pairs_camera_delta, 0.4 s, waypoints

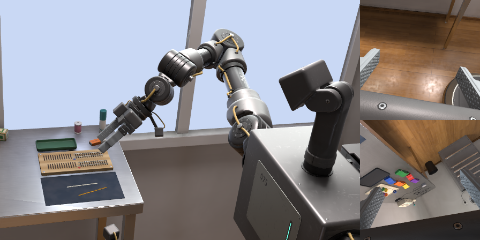R -211 60 1639, -75 67 4, 16 23 -96, 110. L -165 327 1253, -38 23 89, 92 10 37, 110. Camera 1993, 11 -87 -49

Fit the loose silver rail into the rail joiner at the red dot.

R: position x=-4 y=-1 z=+7 rotation rx=-3.5 ry=+3.7 rz=-0.2
